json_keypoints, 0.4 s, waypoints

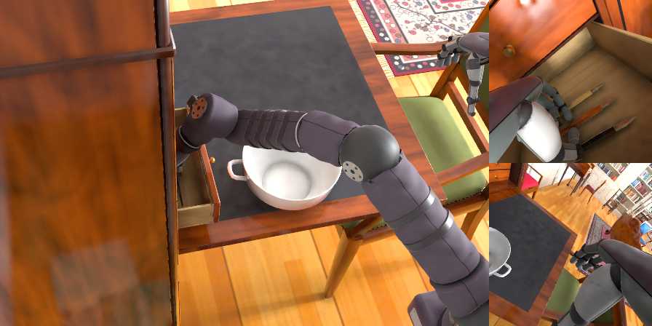R 480 94 402, 0 0 -100, 100 0 0, 114, tips 15 -24 137, 21 109 141, 4 109 141, -13 110 136, -28 111 118. L 577 686 99, 0 2 -100, 1 -100 -2, 4, tips 16 -27 122, 17 -57 122, 7 -34 80, -9 -32 70, -22 -31 63. Camera -245 785 1336, 54 -20 -82, -24 -97 7
{"right": {"points": [480.1, 94.5, 521.7, 412.7, 94.3, 401.9, 546.9, 94.4, 401.5], "thumb": [15.1, -24.4, 137.4], "index": [21.1, 109.2, 140.6], "middle": [3.9, 109.5, 140.5], "ring": [-12.6, 110.0, 135.9], "little": [-28.1, 111.1, 118.2]}, "left": {"points": [576.9, 683.9, 219.0, 577.0, 674.5, 98.8, 576.9, 698.0, 99.3], "thumb": [16.2, -27.2, 121.6], "index": [16.6, -57.0, 122.4], "middle": [6.8, -34.5, 79.7], "ring": [-8.8, -32.0, 70.2], "little": [-22.2, -31.4, 62.9]}}

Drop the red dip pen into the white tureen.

{"right": {"points": [480.1, 94.4, 521.7, 412.8, 94.3, 401.8, 547.0, 94.4, 401.6]}, "left": {"points": [576.9, 683.9, 218.4, 576.9, 676.1, 98.2, 576.8, 696.1, 98.6], "thumb": [17.2, -32.2, 121.6], "index": [17.3, -51.7, 123.2], "middle": [6.9, -34.8, 79.8], "ring": [-8.8, -32.0, 70.3], "little": [-22.2, -31.4, 63.2]}}
